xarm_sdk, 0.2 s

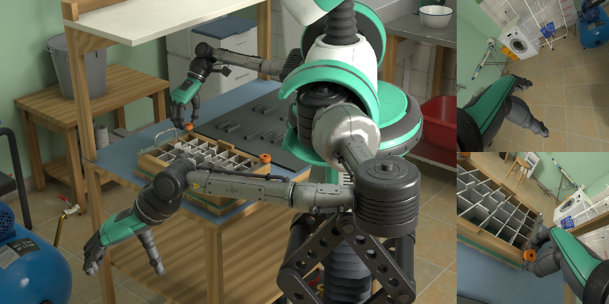R 491 -472 897, 1 0 -100, 55 84 0, 23, tips 16 27 124, 24 65 125, 7 65 125, -10 41 58, -21 40 53. L 336 449 1069, 0 0 -100, -100 0 0, 96, tips 15 12 123, 21 -106 124, 4 -106 125, -13 -107 122, -28 -104 102. Base. Camera -85 1411 1833, 21 -86 -47, -98 -22 -3
right.set_servo_cartesian([491.2, -471.9, 897.4, 180.0, 0.3, 146.8])
right.set_gripper_position(204)
right.move_thumb(16.5, 26.7, 124.4)
right.move_index(23.8, 64.6, 125.1)
right.move_middle(6.8, 65.0, 124.9)
right.move_ring(-10.0, 40.9, 58.1)
right.move_little(-21.5, 39.8, 53.0)
left.set_servo_cartesian([335.7, 448.8, 1069.3, -179.8, -0.1, -90.0])
left.set_gripper_position(850)
left.move_thumb(15.1, 12.0, 123.1)
left.move_index(21.1, -105.7, 124.2)
left.move_middle(4.0, -106.2, 125.3)
left.move_ring(-12.5, -106.9, 121.5)
left.move_little(-28.1, -104.4, 102.2)
base.move(0.0, 0.0, 0.0)

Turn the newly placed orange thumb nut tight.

right.set_servo_cartesian([492.2, -470.9, 898.1, 180.0, 0.3, 133.3])
right.set_gripper_position(74)
right.move_thumb(16.0, 39.1, 121.4)
right.move_index(23.1, 60.9, 124.2)
right.move_middle(6.5, 60.6, 123.3)
right.move_ring(-10.0, 41.5, 56.5)
right.move_little(-21.3, 40.3, 52.1)
left.set_servo_cartesian([336.1, 449.2, 1069.0, -179.8, -0.1, -90.0])
